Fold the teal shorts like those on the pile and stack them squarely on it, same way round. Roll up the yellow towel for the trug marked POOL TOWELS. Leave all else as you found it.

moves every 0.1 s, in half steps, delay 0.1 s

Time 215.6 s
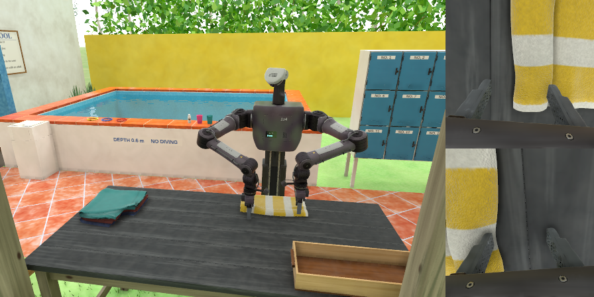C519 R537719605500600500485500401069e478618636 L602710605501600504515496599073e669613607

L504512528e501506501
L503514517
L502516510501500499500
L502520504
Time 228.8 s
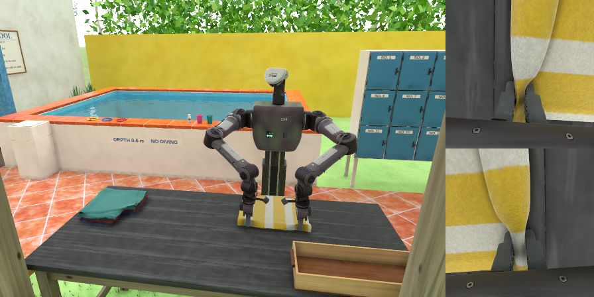C519 R533718580500600501485500401014e488615628 L597718570500600501515499599012e654615602

B512500500
B523499500
B532499500
B535499500
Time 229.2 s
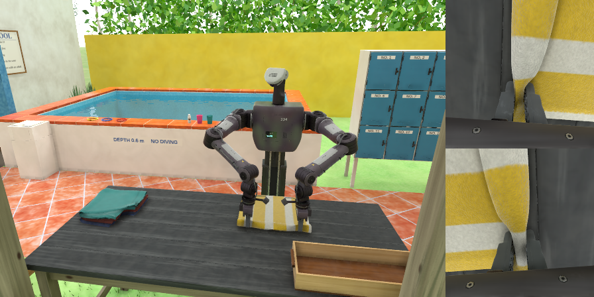C519 R532717576499600500485500401014e488616623 L596717566500600500516500599012e653615597

L500500497 B532499500
B524499500
R502492510497500500500 B513500500
hold
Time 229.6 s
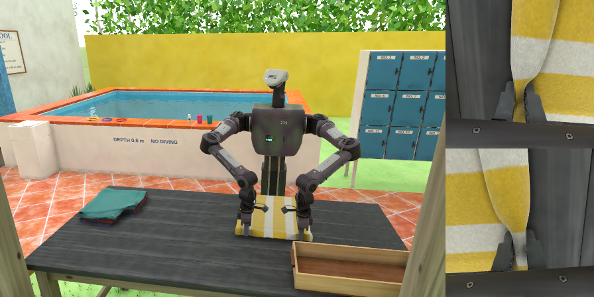C519 R529718560500600501485501401014e485615610 L593718550500600501515499599012e651615584

hold
R500498503
R499502499
hold
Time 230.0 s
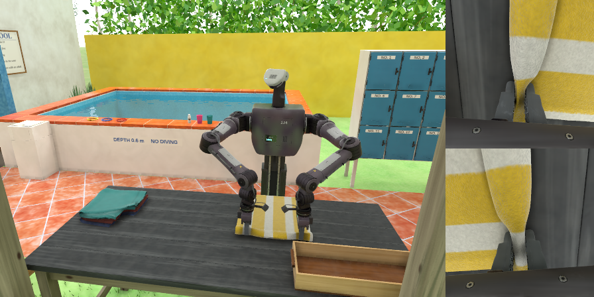C519 R529717561500600500485500401014e484615610 L594717551500600500516500599012e651615583

hold
hold
hold
hold
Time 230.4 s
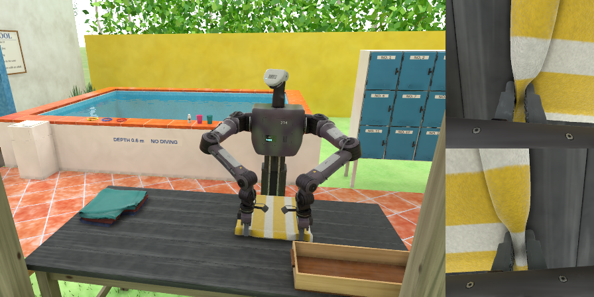C519 R529718560500600500485500401014e485615609 L593718550500600501515499599012e651615583

hold
hold
hold
hold
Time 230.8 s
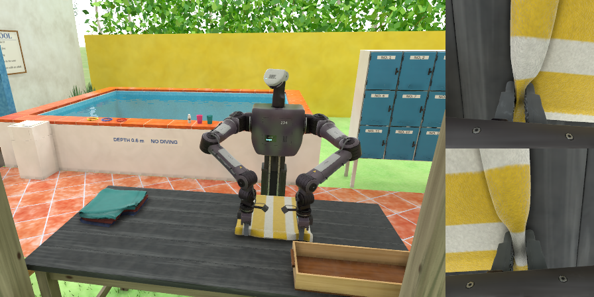C519 R529718560500600500485500401014e485615609 L593718550500600500515500599012e651615583

hold
hold
hold
hold
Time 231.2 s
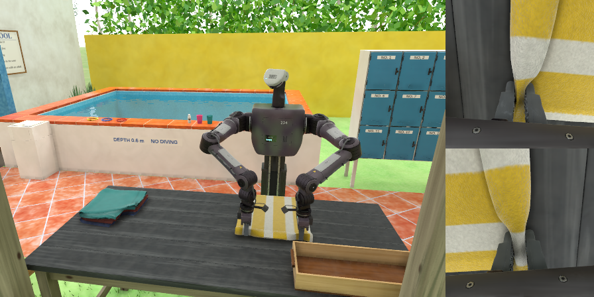C519 R529718560500600500485500401014e485615609 L593718550500600500516499599012e651615583

hold
hold
hold
hold
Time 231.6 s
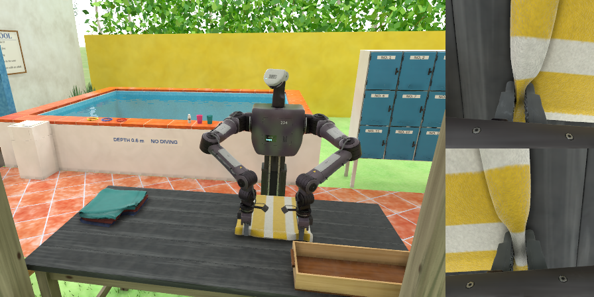C519 R529718560500600500485500401014e485615609 L593718550500600501515499599012e651615583

hold
hold
hold
hold
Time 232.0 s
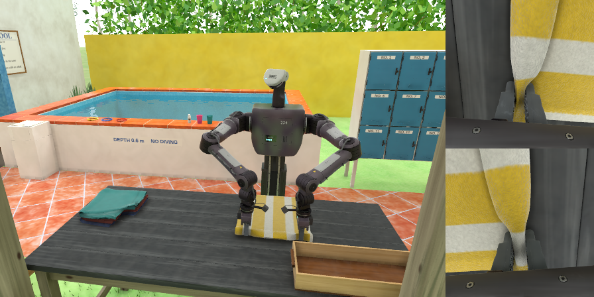C519 R529718560500600500485500401014e485615609 L593718550500600501515499599012e651615583

hold
hold
hold
R500498503499500501493 L500498503499500501494
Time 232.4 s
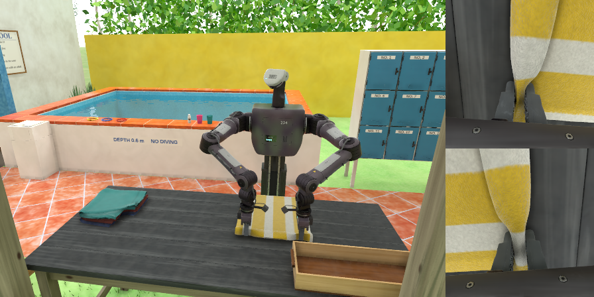C519 R529718560500600500485500401014e485615609 L593718550500600501515499599012e651615583

R501500501492500500493 L503500503492500500494
R503502503486500500493 L504502501484500502494
R502502504482500502500 L503504503480500503500
R501502501483500503513 L501504501483500503518
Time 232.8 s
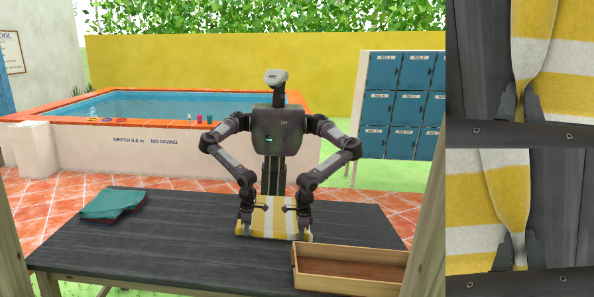C519 R529718560499600495485495401014e483616611 L594718550499600495515505599009e653615584

R498502496497500500500 L501504496497500500500
R500504492510500498531 L500504492510500498532
R501502499510500498500 L500504500
R503498511504500498527 L502500510503500500538
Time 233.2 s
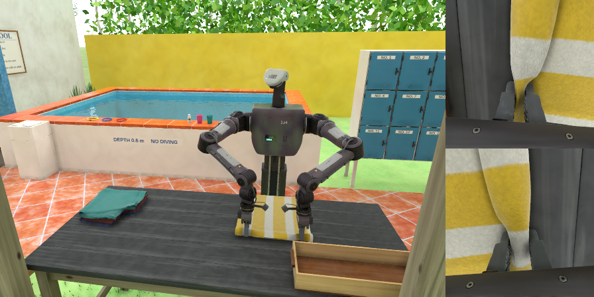C519 R529719560499600492485491402028e482616611 L594718550499600492515508598018e654615584

R502496521 L503496520
R502496521499500501515 L505494521500500500523
R502496518 L503496520
R503498517 L502498516
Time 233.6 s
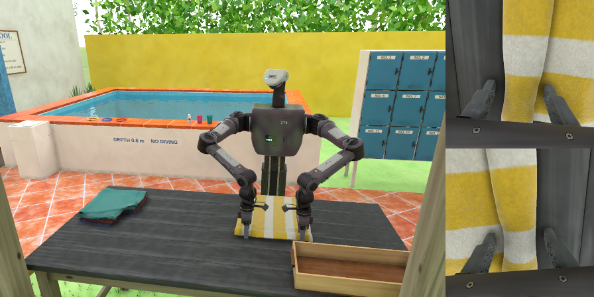C519 R530719562499600493485493401069e481616612 L594719553499600493515507599070e655615584

R503498517 L502498516
R502496516 L502496516
R500490511501500499500 L503490511501500499500
R497482506504500498500 L503482506504500498500
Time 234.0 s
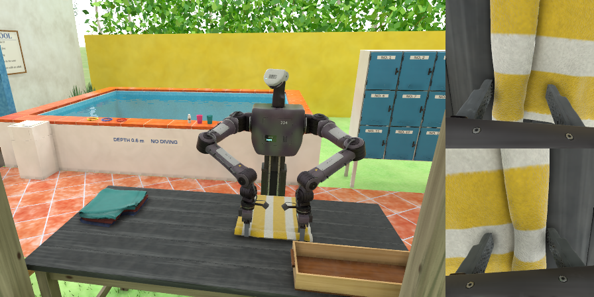C519 R530718566499600493485493401070e480616613 L595718556499600493515507599070e657615585

R496480504507500498500 L503478503506500500500
R497480503507500498500 L504480501506500500500
R499480501506500500500 L504480501506500500500
R499478504506500500500 L504480504507500498500
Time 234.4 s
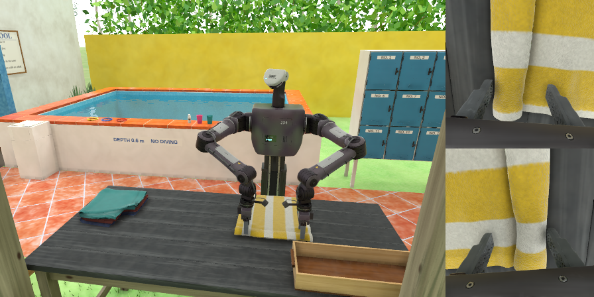C519 R530714566500600497485497401070e479614613 L595714556499600497515503599070e657614585

R499478516 L506480514
R499480527 L507480525
R499488521 L505486521
hold
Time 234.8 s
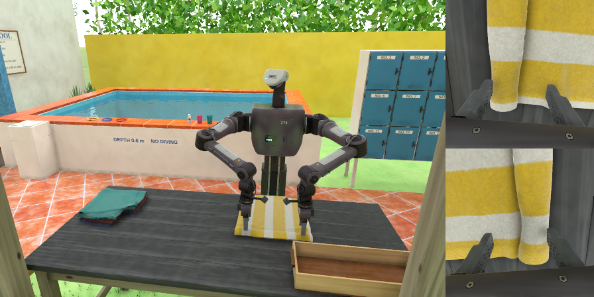C519 R530710569500600500485500401070e478613614 L597710559500600500515500599070e659612585

hold
hold
hold
R504504504 L497506503
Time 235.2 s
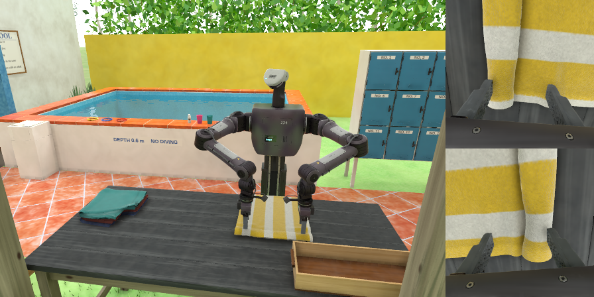C519 R529710570500600500485500401070e477612614 L597710559500600500515500599070e660612585

R507510504 L496512504
R506514503 L496514504e487504496
R506516503 L494514503e487502496
R506514503 L493514504
